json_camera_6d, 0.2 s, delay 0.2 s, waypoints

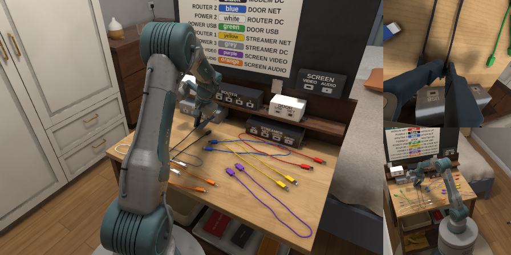R 28 -14 1112, -14 66 74, -76 -55 35, 10. Base. Camera 645, -5 -83 -56
{"arm": {"position": [0.028, -0.014, 1.112], "rotation": [-0.639, 0.506, -0.580, -0.756, -0.552, 0.352], "gripper": 0.010}, "base": [0.000, 0.000, 0.000]}

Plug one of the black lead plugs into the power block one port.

{"arm": {"position": [0.021, -0.024, 1.112], "rotation": [-0.635, 0.511, -0.579, -0.759, -0.551, 0.346], "gripper": 0.005}, "base": [0.000, 0.000, 0.000]}
